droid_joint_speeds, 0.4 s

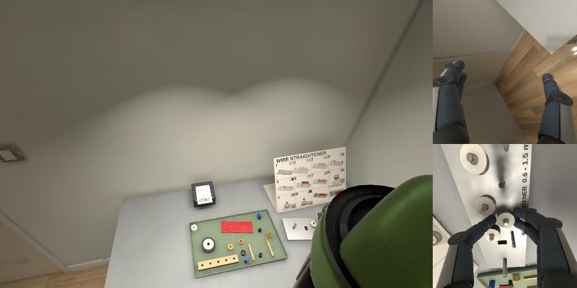R joints 75 20 59 34 -54 122, 272 -736 835, 0 0 -100, -86 51 0, 28, tips 0 -23 145, 12 22 147, -12 21 147. L joints 10 -25 138 0 -105 0, 401 276 1037, 73 13 -67, -66 -12 -74, 126, tips 0 75 145, 12 -74 147, -12 -74 147. Torso joints 755. Base. Camera 105 -46 1771, 67 -39 -63, -51 -86 0

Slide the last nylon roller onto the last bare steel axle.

[-0.03, -0.11, 0.40, -0.11, -0.24, 0.20, 0.76, 0.000, -0.003, 0.000, 0.000, 0.003, 0.000, 0.000, 0.006, 0.000, 0.01, 0.00, 0.00, 0.00, 0.00, -0.01, 0.00, 0.000, 0.000, 0.000, 0.000, 0.000, 0.000, 0.000, 0.000, 0.000, 0.000, 0.000, 0.000, 0.000]
